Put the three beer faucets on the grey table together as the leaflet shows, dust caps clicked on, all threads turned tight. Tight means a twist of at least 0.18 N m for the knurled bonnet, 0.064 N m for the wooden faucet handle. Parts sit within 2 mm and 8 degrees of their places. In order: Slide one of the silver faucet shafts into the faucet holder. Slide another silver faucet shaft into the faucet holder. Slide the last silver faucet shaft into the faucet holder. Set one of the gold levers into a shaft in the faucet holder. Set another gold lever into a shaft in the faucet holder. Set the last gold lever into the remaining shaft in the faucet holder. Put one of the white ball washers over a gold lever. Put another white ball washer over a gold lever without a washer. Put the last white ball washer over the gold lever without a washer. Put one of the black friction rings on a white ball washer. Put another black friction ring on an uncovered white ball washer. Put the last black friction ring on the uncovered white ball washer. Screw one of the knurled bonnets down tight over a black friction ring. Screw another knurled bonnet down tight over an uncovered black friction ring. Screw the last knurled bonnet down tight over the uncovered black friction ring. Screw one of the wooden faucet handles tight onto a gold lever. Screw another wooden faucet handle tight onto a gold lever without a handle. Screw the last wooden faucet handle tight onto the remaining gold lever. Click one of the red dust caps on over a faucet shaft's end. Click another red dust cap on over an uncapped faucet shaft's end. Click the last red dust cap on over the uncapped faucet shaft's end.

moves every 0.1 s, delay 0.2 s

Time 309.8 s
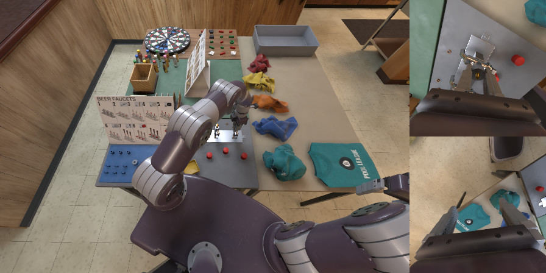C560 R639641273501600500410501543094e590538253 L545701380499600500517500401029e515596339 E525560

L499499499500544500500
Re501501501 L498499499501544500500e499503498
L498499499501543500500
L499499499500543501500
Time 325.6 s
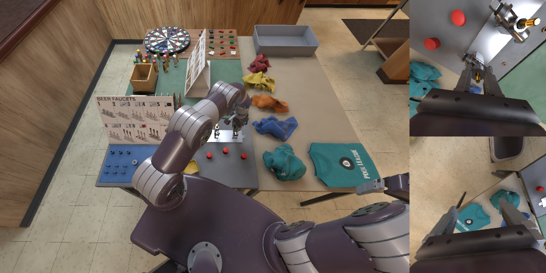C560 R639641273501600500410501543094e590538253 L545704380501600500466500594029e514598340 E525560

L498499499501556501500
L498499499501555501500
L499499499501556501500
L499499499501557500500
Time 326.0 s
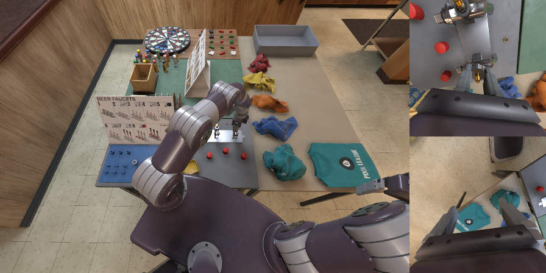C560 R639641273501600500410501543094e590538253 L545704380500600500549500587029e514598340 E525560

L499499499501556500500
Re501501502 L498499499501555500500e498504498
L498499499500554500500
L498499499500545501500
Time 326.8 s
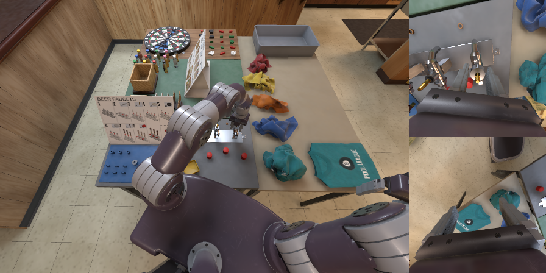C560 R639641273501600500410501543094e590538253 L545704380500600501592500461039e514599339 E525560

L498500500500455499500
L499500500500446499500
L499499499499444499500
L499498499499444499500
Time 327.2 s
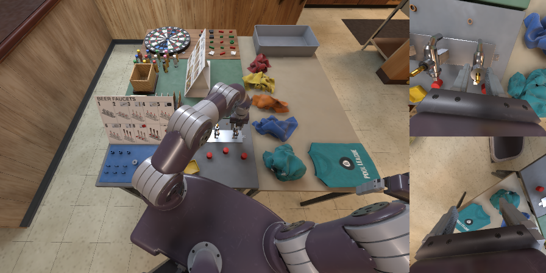C560 R639641273501600500410501543094e590538253 L545704380500600501600500503037e514599339 E525560

L498499499500444500500
L498499500500444500500
L499499500500443499500
L499499499499445499500
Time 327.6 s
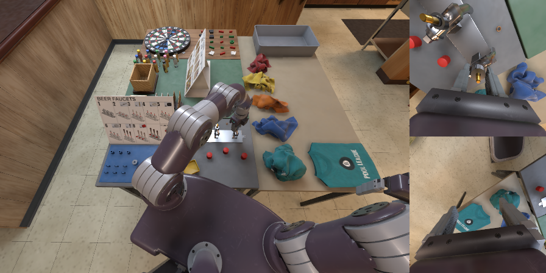C560 R639641273501600500410501543094e590538253 L545704380500600501563500577037e514599339 E525560

L499499499499445499500
L499499500500444499500
L498500499500445499500
L498500499499445499500
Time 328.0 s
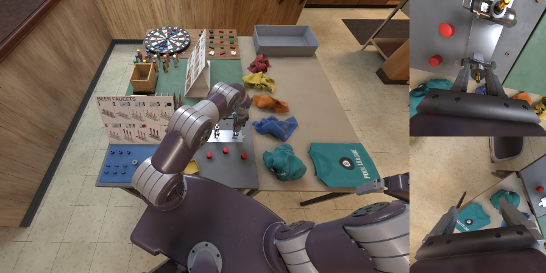C560 R639641273501600500410501543094e590538253 L545704380500600500483500599037e514599339 E525560

L499499500499444499500
L499499500500444500500
L499499499500444500500
L499499499500444499500
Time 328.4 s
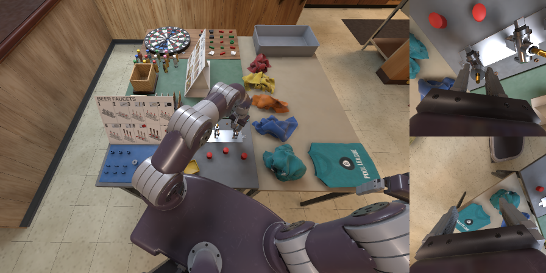C560 R639641273501600500410501543094e590538253 L545704380500600500415500552037e514599339 E525560

L498499499500444499500
L498499499499444499500
L499499499500444499500
L499499500500445499500
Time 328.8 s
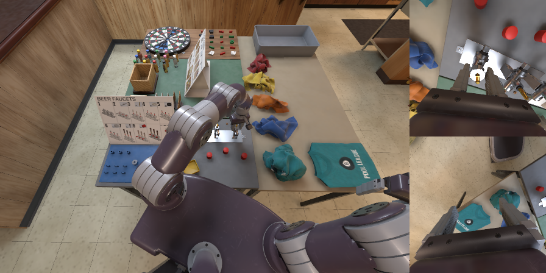C560 R639641273501600500410501543094e590538253 L545704380500600500405500470037e515599339 E525560

L499499500500445499500
L499499500500444499500
L499499499500444499500
L498499499500445499500
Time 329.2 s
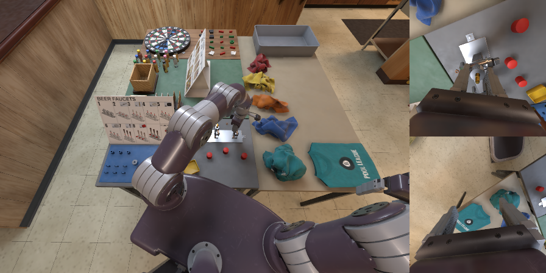C560 R639641273501600500410501543094e590538253 L545704380500600500460500408037e515599339 E525560

L498499499500446499500
L499499500500454499500
L499499500500466500486
L499499499500482500500
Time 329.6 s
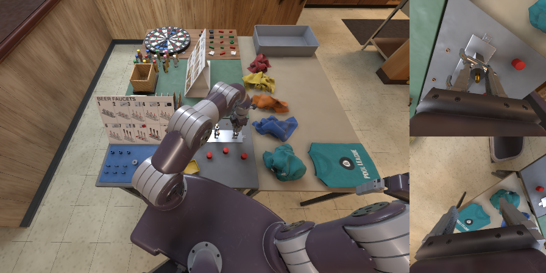C560 R639641273501600500410501543094e590538253 L545704380500600500540500408037e514598339 E525560

L499499499500494500500
hold
L499499499500500500493
L499499499500500500504
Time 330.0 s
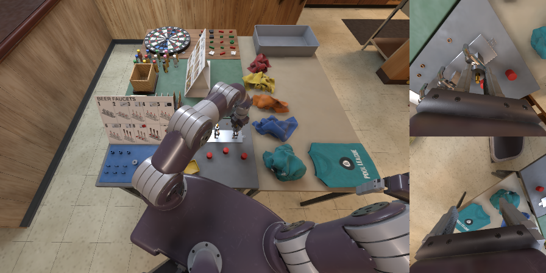C560 R639641273501600500410501543094e590538253 L545704380500600500561500421029e515598339 E525560

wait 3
L499499499500522500500
L499499499500544500500
L499499499500551500500
L499499499501551500500
L499499499501551501500
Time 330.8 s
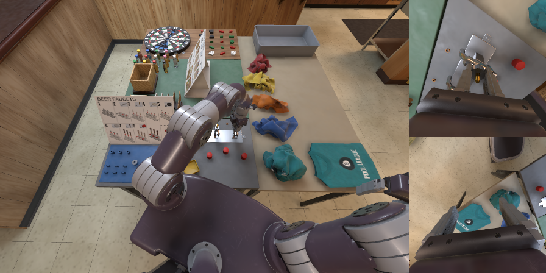C560 R639641273501600500410501543094e590538253 L545704380500600500522500403029e515598339 E525560

L499499499501551501500
L499499499501551500500
L499499499500551500500
L499499499501552500500
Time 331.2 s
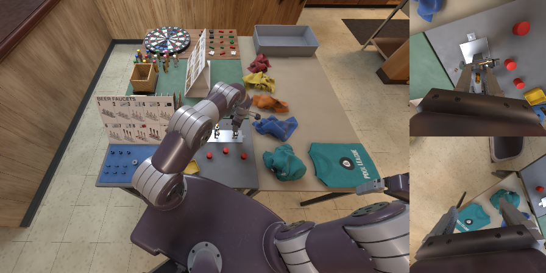C560 R639641273501600500410501543094e590538253 L545704380500600500447500415029e515598339 E525560

L499499499501551501500
L499499499500551501500
L499499499500551500500
L499499499500551500500
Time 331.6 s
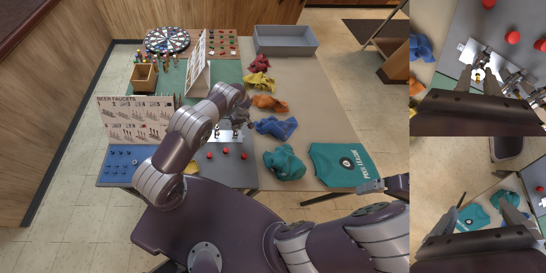C560 R639641273501600500410501543094e590538253 L545704380500600501403500477029e515598339 E525560

L499499499501551501500
L498499499501551501500
L498499499500551501500
L498499499500551501500
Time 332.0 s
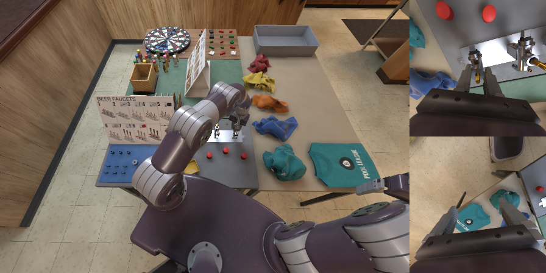C560 R639641273501600500410501543094e590538253 L545704380501600500415500553029e515598339 E525560

L498499499501549501500
L498499499501539501500
L498499499501529501500
L498499499501525500500
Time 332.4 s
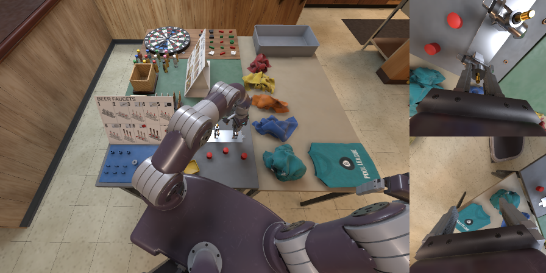C560 R639641273501600500410501543094e590538253 L545704380500600500473500596029e514598340 E525560

L498499499501524500500
L498499499501523500500
L498499499501523501500
L498499499501524501500
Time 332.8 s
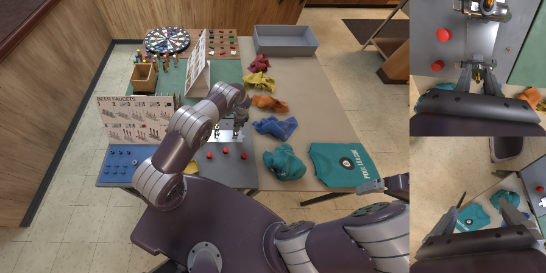C560 R639641273501600500410501543094e590538253 L545704380500600500512500599029e514598339 E525560

L498499499501524500500
L498499499500524500500
L498499499500523500500
L499499499501517500500
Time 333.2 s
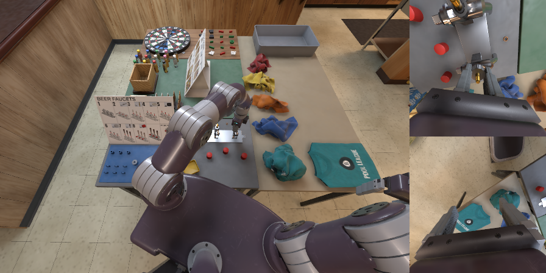C560 R638641273501600500410501543094e590538253 L545704380500600500546500589029e514598339 E525560

L499499499501511500500
L499499499500508500500
L499499499500508500500
L498499499500508500500
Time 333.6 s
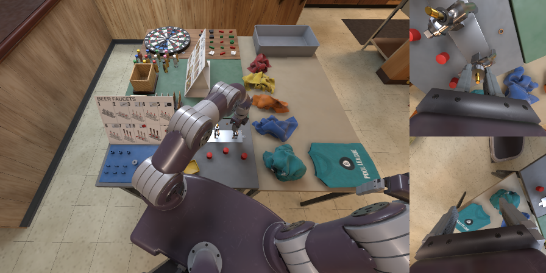C560 R639641273501600500410501543094e590538253 L545704380500600500566500576029e515598339 E525560

L498499499500508500500
L498499499500508500500
L498499499500508500500
L499499499500499500500
